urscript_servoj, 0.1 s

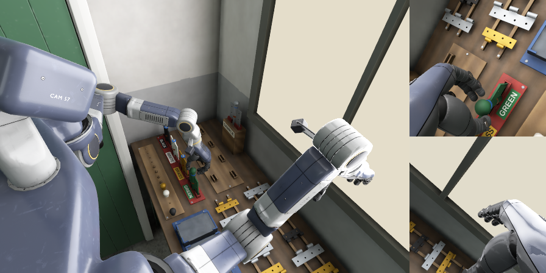R joints -10 68 15 87 -15 -115 -11, 582 -198 1259, 0 0 -100, 100 0 0, 96, tips 15 -12 123, 21 106 124, 4 106 125, -13 107 122, -28 104 102. L joints 57 80 -103 96 76 -66 10, 444 239 989, -35 22 -91, -77 49 41, 31, tips 15 -24 124, 24 -70 125, 7 -70 125, -10 -41 64, -22 -40 58. Torso joints 709. Base. Camera 111 -338 1749, 42 63 -66, 83 -55 0
servoj([-0.1741, 1.1798, 0.2540, 1.5160, -0.2575, -2.0060, -0.1952]) # right
rq_move(0) # right
set_thumb([0.015, -0.012, 0.123]) # right
set_index([0.021, 0.106, 0.124]) # right
set_middle([0.004, 0.106, 0.125]) # right
set_ring([-0.013, 0.107, 0.122]) # right
set_little([-0.028, 0.104, 0.102]) # right
servoj([1.0029, 1.3924, -1.7890, 1.6786, 1.3295, -1.1537, 0.1659]) # left
rq_move(173) # left
set_thumb([0.015, -0.024, 0.124]) # left
set_index([0.024, -0.070, 0.125]) # left
set_middle([0.007, -0.070, 0.125]) # left
set_ring([-0.010, -0.041, 0.064]) # left
set_little([-0.022, -0.040, 0.058]) # left
set_torso([0.709])
set_base([0.000, 0.000, 0.0000])

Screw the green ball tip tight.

servoj([1.0183, 1.3772, -1.7907, 1.7253, 1.1881, -1.2122, 0.7272]) # left
rq_move(172) # left
set_index([0.024, -0.069, 0.125]) # left
set_ring([-0.010, -0.041, 0.066]) # left
set_little([-0.022, -0.040, 0.059]) # left
